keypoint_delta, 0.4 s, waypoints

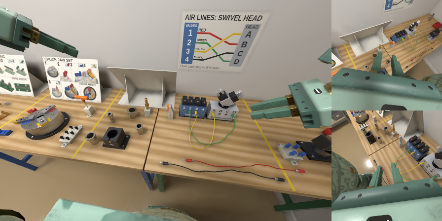R 254 221 216, -66 66 35, 47 0 88, 25. L -270 103 342, 57 65 50, 66 1 -76, 26. Base. Camera 1435, 0 71 70, 100 0 0

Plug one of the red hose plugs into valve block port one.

R493627510496501470483501475 L500500500 B500500500
